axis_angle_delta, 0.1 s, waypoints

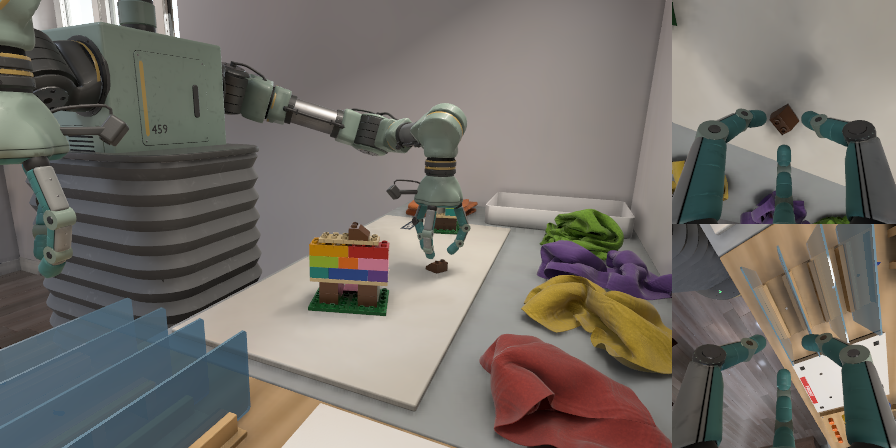R 322 -400 190, 0 0 -100, 57 -82 0, 47, tips 0 -32 147, 28 16 147, -27 16 146. L 552 233 60, 0 0 -100, -84 54 0, 47, tips 0 31 146, 28 -15 147, -27 -15 146. Base. Camera 758 -608 317, -45 86 -24, 89 46 0

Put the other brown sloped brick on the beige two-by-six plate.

right position: 0.0 -0.1 0.0; rotation: -0.16 0.00 0.99 0.9; gripper: 4.6; thumb: 0.0 0.0 0.0; index: 0.0 0.0 0.0; middle: 0.0 0.0 0.0
left position: 0.1 0.3 -0.3; rotation: 0.02 0.04 1.00 2.4; gripper: 4.6; thumb: 0.0 -0.1 0.0; index: 0.0 0.0 0.0; middle: -0.1 0.0 0.0
base: 0.0 0.0 0.0
